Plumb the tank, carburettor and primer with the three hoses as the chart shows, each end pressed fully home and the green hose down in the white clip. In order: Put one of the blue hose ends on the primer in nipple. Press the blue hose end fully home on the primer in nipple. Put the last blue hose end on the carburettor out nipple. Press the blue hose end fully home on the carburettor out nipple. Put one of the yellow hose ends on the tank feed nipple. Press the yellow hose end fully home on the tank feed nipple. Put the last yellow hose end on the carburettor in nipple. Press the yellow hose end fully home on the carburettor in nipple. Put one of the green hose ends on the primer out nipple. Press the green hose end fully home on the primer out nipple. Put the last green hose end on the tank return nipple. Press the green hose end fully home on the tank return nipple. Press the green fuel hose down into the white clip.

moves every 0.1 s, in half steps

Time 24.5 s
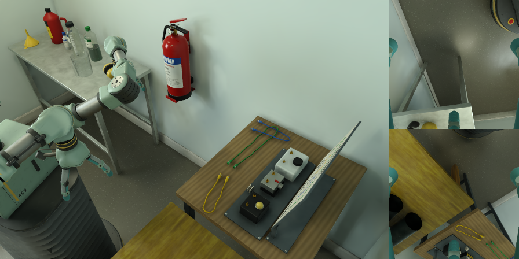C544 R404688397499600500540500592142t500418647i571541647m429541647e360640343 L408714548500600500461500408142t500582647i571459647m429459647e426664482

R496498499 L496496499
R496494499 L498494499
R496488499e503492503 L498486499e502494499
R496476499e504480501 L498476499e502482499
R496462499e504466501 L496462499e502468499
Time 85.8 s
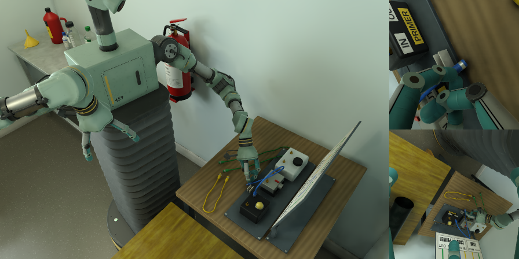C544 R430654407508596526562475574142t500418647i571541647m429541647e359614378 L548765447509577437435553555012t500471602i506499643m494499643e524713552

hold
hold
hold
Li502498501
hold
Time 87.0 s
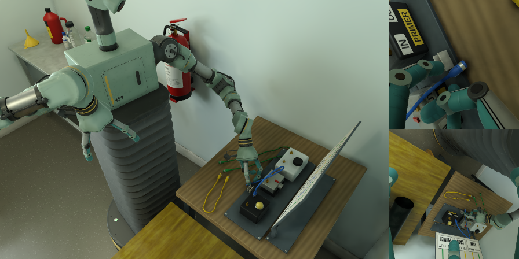C544 R430654407508596526562475574142t500418647i571541647m429541647e359614378 L548765446509577437435553555034t500471602i520488647m480488646e524713551

hold
hold
hold
Li492505500m508505500
Li480512493m519511494
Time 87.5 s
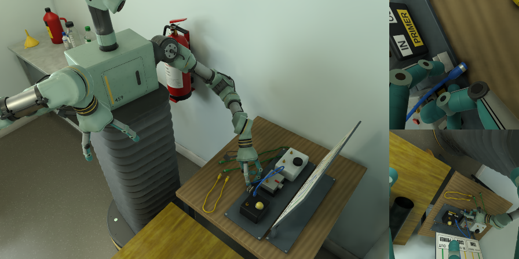C544 R430654407508596526562475574142t500418647i571541647m429541647e359614378 L548766446509577437435553555032t500471602i518489647m481489647e524713551

Li481511493m519511493
hold
Li488506493m513506494
Li485506491m515507492
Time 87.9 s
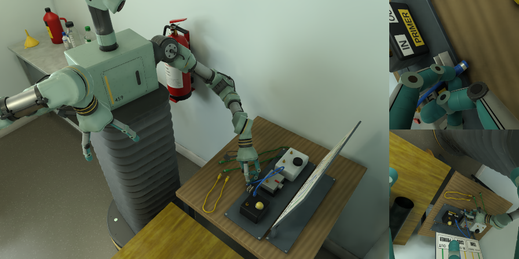C544 R430654407508596526562475574142t500418647i571541647m429541647e359614378 L548765446509577437435553555014t500471602i508498644m492497644e524713551

hold
Li484505491
Li483504491
Lm515505492
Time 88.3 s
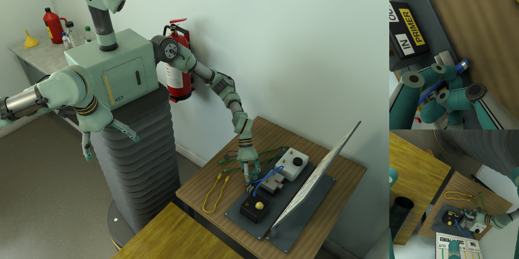C544 R430654407508596526562475574142t500418647i571541647m429541647e359614378 L548765446509577436435553555013t500471602i508499644m493499644e524713551

hold
hold
Li491502495m508502495
Li513492499m487493499
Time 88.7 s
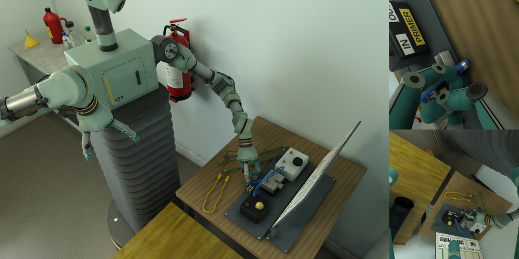C544 R430654407508596526562475574142t500418647i571541647m429541647e359614378 L548765446509577436435553555013t500471602i508499645m493498645e524713551

hold
Li513493498m487493498
Li510494501m490493501
Li503496503m496496503
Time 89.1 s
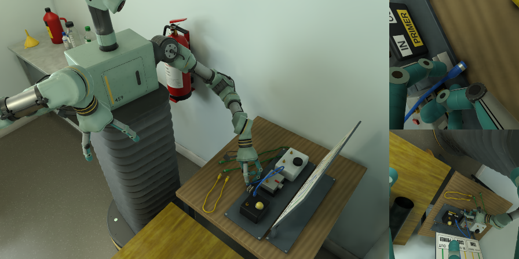C544 R430654407508596526562475574142t500418647i571541647m429541647e359614378 L548766446509577437435553555033t500471602i520491643m480491643e524713551

Li500498503m500498503
Li498499502m502500502
Li498500501
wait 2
L498498499
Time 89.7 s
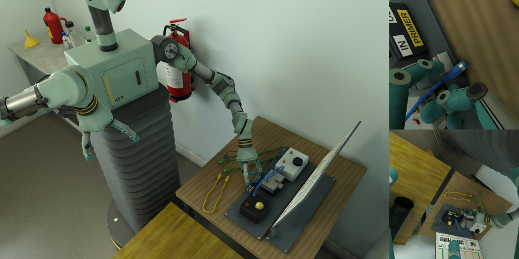C544 R430654407508596526562475574142t500418647i571541647m429541647e359614378 L548766446509577437435553555034t500471602i520489646m480489646e524713551

hold
L497500497
L497500497
hold
hold
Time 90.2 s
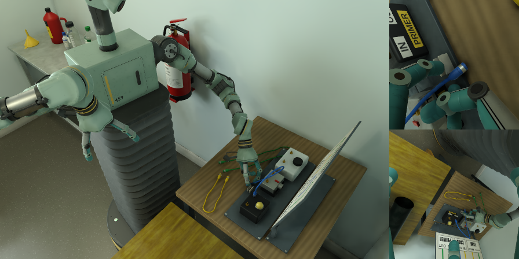C544 R430654407508596526562475574142t500418647i571541647m429541647e359614378 L548766445509577437435553555034t500471602i520489646m480489646e524714550

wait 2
Li492504500m509504500
Li480511494m520511494
Li480511493m519511493
hold
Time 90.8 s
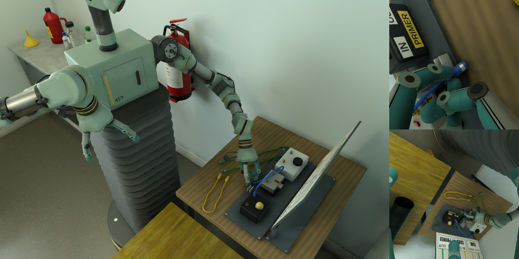C544 R430654407508596526562475574142t500418647i571541647m429541647e359614378 L548766445509577437435553555015t500471602i508496644m493496644e524714550

Li484509491m514507492
L498502501i481509488m518508490
hold
Li481507488m519506489
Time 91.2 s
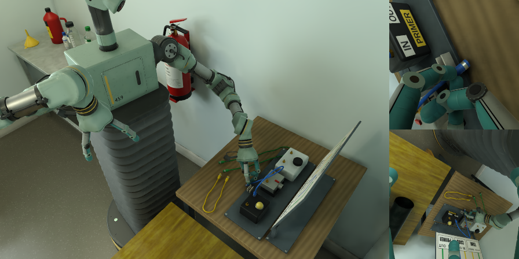C544 R430654407508596526562475574142t500418647i571541647m429541647e359614378 L548765445509576436435553555013t500471602i507499644m493500644e524713550

Li480506488m518505489
hold
hold
L495500505
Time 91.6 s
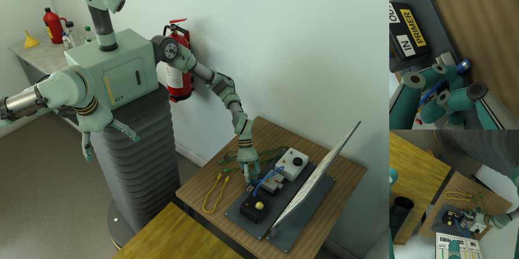C544 R430654407508596526562475574142t500418647i571541647m429541647e359614378 L548765445509576436435553554013t500471602i507500645m493500644e524713550

L494494507
L493480511
L494466513501498498500
L498446514498494491500
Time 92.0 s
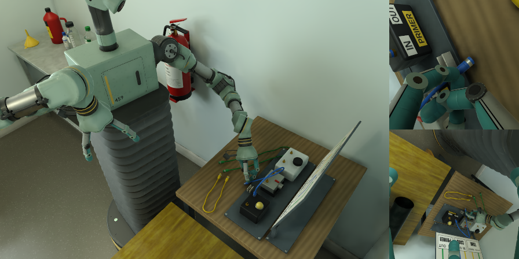C544 R430654407508596526562475574142t500418647i571541647m429541647e359614378 L548763446509577437435553555011t500471602i504502643m494502643e525712552

L502434515498488483500
L506426510497480472500
L509426505496474462500
L513438499496474460500
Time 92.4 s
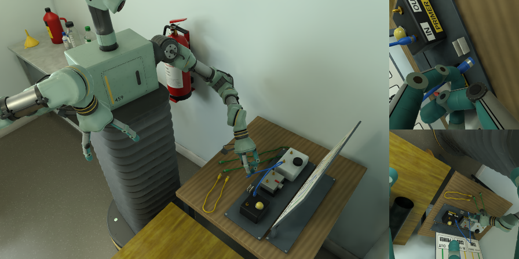C544 R430654407508596526562475574142t500418647i571541647m429541647e359614378 L549752448526574437438562548011t500471602i505502643m494502643e523713554

L511462499497482472500
hold
L502494501
hold
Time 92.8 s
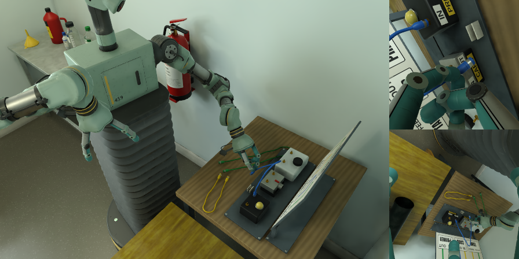C544 R430654407508596526562475574142t500418647i571541647m429541647e359614378 L551747448540569439443570542011t500471602i505502643m494502643e520716553

hold
L500494500499498498500
L502490499498496493500
L508484494496494484500
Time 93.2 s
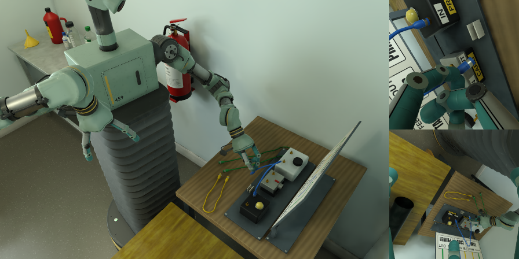C544 R430654407508596526562475574142t500418647i571541647m429541647e359614378 L551747447541568439443571541011t500471602i505502643m494502643e519717552

L513476491496492478500
L518472486493490471500
L521470485492488469500
L523476483494488469500
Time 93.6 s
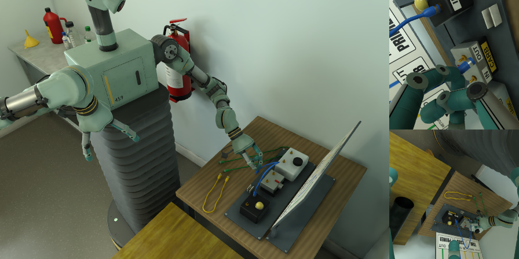C544 R430654407508596526562475574142t500418647i571541647m429541647e359614378 L555742445554559440453580536011t500471602i505502643m494502643e515721550

L526482482495488472500
L526492482496490478500
L526500482495492482500
L523504483495494486500
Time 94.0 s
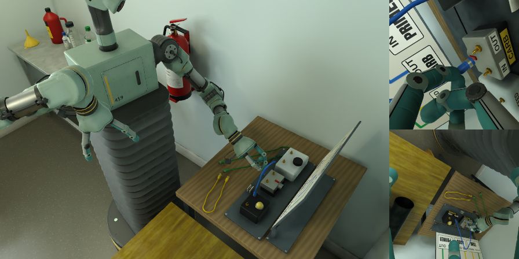C544 R430654407508596526562475574142t500418647i571541647m429541647e359614378 L560740442565549442462587531011t500471602i505502643m494502643e512725545

L519504484497496489500
L513502489498498491500
L510502492500498494500
L505500497
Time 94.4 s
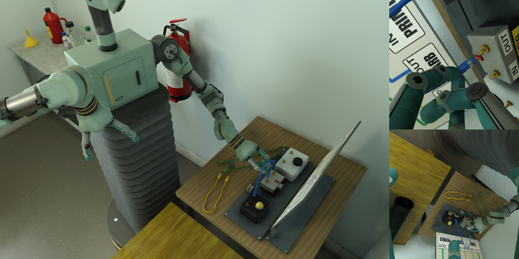C544 R430654407508596526562475574142t500418647i571541647m429541647e359614378 L563741439569544443467590529011t500471602i505502643m494502643e511726542

hold
hold
L499500502
L497504503499500502500
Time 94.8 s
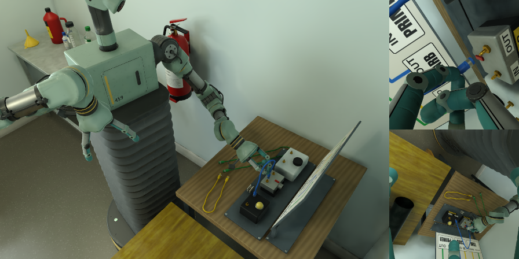C544 R430654407508596526562475574142t500418647i571541647m429541647e359614378 L563742439569544443467590529011t500471602i505502643m494502643e510726542

L497508503
L497510503501500504500
L499512502
L499512502
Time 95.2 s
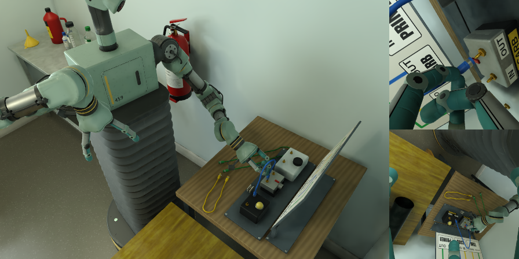C544 R430654407508596526562475574142t500418647i571541647m429541647e359614378 L563744439569545443466589530011t500471602i505502643m494502643e510726542

L498512501
L497512503
L497514503e500500500
L497518503
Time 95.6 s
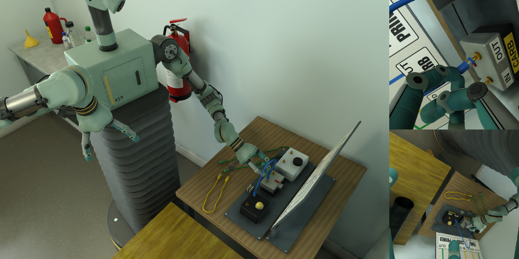C544 R430654407508596526562475574142t500418647i571541647m429541647e359614378 L563746439569545443466589529011t500471602i505502643m494502643e509727542

L497518503
L497516503
L497512503
hold
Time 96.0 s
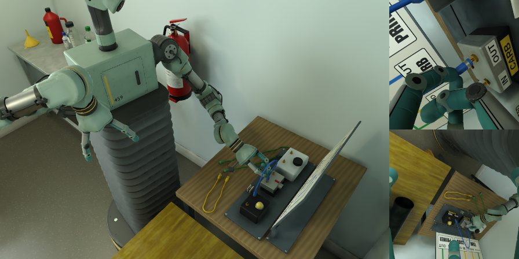C544 R430654407508596526562475574142t500418647i571541647m429541647e359614378 L563747440569545443466589529010t500471602i504499644m494499644e509727542

hold
hold
L497512503
L497516505
L494520507
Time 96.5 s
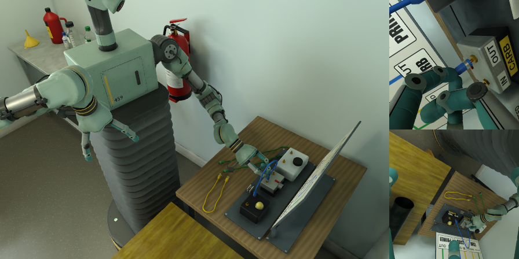C544 R430654407508596526562475574142t500418647i571541647m429541647e359614378 L563747440569544443466590529011t500471602i505498644m494498644e509727542

L494524507
L494526507i483509487m517508488
L494526507i483509487m517508488
Lm517510488
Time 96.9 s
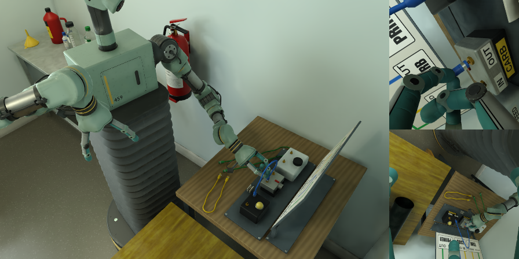C544 R430654407508596526562475574142t500418647i571541647m429541647e359614378 L562749440569544442467590528013t500471602i505495645m494495645e508727543

hold
Li483507489m517507489
Lm517503490
hold
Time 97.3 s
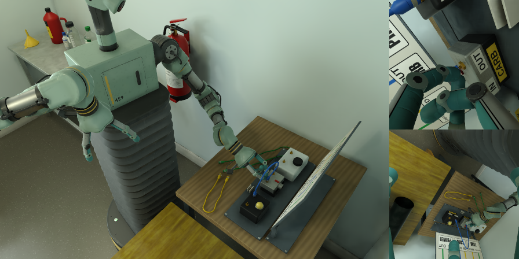C544 R431654407507596526562475574142t500418647i571541647m429541647e359614378 L562752440568546443465589530011t500471602i504503643m494503643e507728543

hold
hold
hold
L499496502
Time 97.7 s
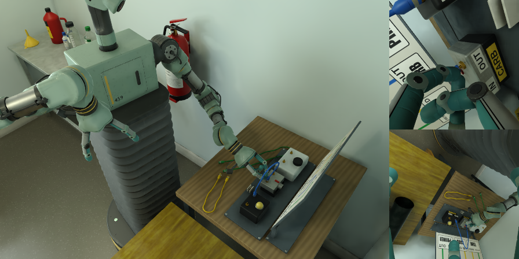C544 R430654407508596526562475574142t500418647i571541647m429541647e359614378 L561751440568546443465589530011t500471602i504503643m494503643e507728543

L497494503
L495488505
L494486507
L494486507
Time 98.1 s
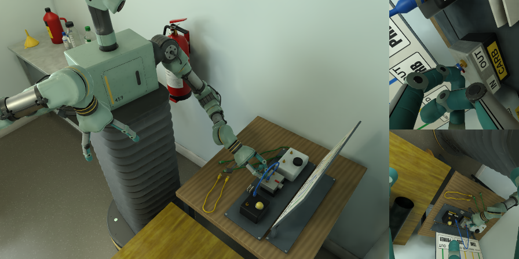C544 R430654407508596526562475574142t500418647i571541647m429541647e359614378 L561750441568546443465589530011t500471602i504503643m494503643e507728544

L494488507
hold
hold
hold
Li503493503m497492503
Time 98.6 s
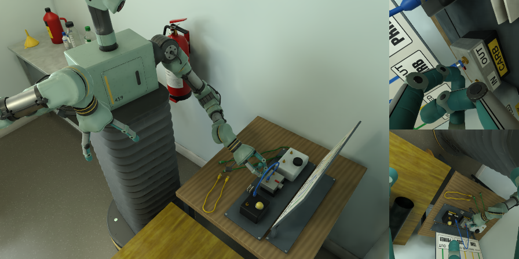C544 R430654407508596526562475574142t500418647i571541647m429541647e359614378 L560749442568546443465589530011t500471602i504503643m494503643e507728544

Li515486504m486486504
hold
hold
hold
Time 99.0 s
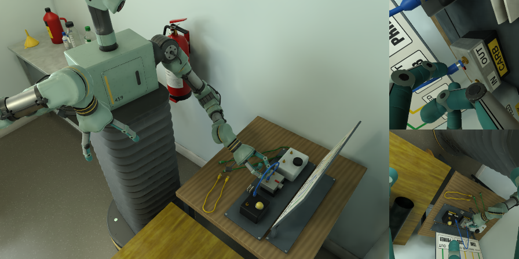C544 R430654407508596526562475574142t500418647i571541647m429541647e359614378 L560749442568546443465589530030t500471602i517490646m482490647e507728544

hold
Li501499500
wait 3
L502496499
L505498495
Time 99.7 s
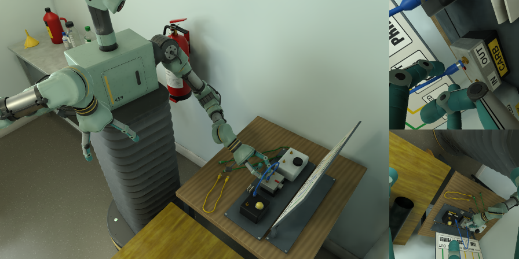C544 R430654407508596526562475574142t500418647i571541647m429541647e359614378 L561749441568546443465589530034t500471602i520489647m480489647e507728544

L508498492
L511498489
L511498491
L508498492499498502500
